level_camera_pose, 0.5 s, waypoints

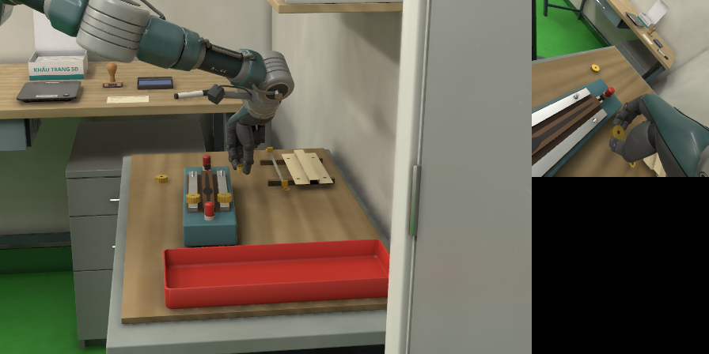R -43 540 1655, 1 100 -1, -41 1 91, 18, tips 15 30 124, 24 62 125, 6 64 125, -10 43 56, -22 42 51. Base. Camera 623, 0 32 95, 100 0 0
R489635664501600499459501591018t500500500i500500500m500500500r500500500l500500500 B500500500

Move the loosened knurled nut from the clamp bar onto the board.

R495648666503600499487501599004t501511497i499496499m500495498l501499500 B500500499
